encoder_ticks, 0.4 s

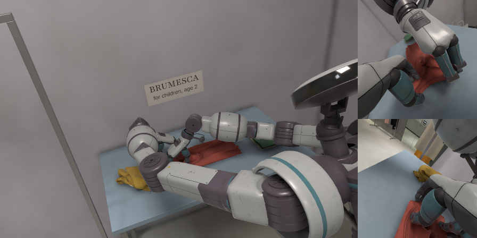R joints 90 4 -64 68 73 -67 -31, 775 245 34, 0 0 -100, 11 99 0, 48, tips 21 24 153, 30 92 154, 6 92 154. L joints 103 31 -78 44 117 -80 -89, 890 252 32, -1 -3 -100, 9 100 -3, 48, tips 21 -24 153, 30 -92 154, 6 -92 155. Torso joints 421. Base. Camera -309 608 1030, 80 -29 -53, -42 -90 -13
3074,2093,1323,2823,2876,1285,1691,48,21,24,153,30,92,154,6,92,154,3219,2402,1158,2547,3381,1133,1036,48,21,-24,153,30,-92,154,6,-92,155,421,0,0,2048

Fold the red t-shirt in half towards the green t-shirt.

3066,2091,1321,2815,2874,1295,1682,48,21,24,153,30,92,154,6,92,154,3210,2397,1162,2537,3378,1136,1027,47,21,-24,153,30,-92,154,6,-93,154,421,0,0,2048
